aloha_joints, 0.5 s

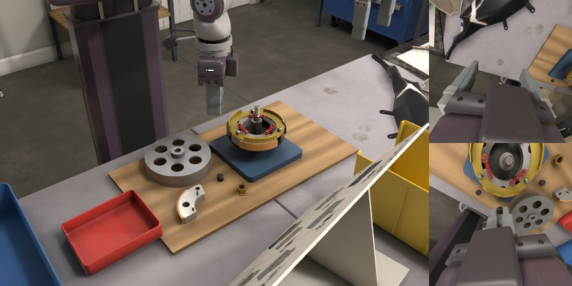R joints -33 39 41 87 -2 12 -14, 360 7 100, 1 0 -100, 75 -66 1, 13. L joints 32 34 25 93 0 26 -21, 403 400 193, 1 1 -100, 18 -98 -1, 94. Torso joints 789. Base. Camera 1022 -412 596, -68 42 -60, 54 84 -2
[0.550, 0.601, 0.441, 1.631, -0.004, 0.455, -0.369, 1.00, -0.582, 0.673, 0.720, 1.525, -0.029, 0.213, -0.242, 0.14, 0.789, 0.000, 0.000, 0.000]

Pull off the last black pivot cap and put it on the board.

[0.550, 0.600, 0.441, 1.631, -0.003, 0.453, -0.369, 1.00, -0.631, 0.872, 0.780, 1.415, -0.043, 0.069, 0.104, 0.00, 0.789, 0.000, 0.000, 0.000]
